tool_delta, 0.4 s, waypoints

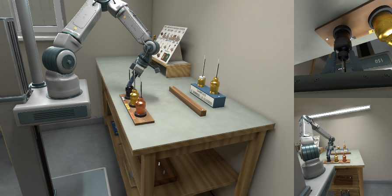R -85 335 994, -50 86 4, -6 1 -100, 31. Base. Camera 432, 1 39 92, 100 -2 0

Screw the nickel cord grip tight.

R498500498442500403500 B500500500
